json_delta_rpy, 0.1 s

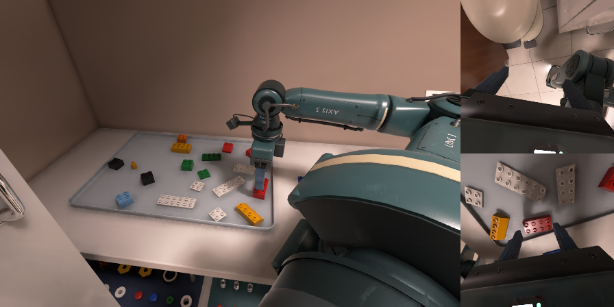R 291 -438 838, -1 0 -100, 41 -91 0, 63. L 133 283 528, 0 13 -99, 13 -98 -13, 110. Base. Head -50 36. Camera 86 -67 1208, 52 -62 -58, -77 -64 0

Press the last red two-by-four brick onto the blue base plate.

{"right": {"position": {"x": 0.1, "y": -0.1, "z": -5.1}, "rotation": {"roll": -0.3, "pitch": 0.4, "yaw": -0.5}}}
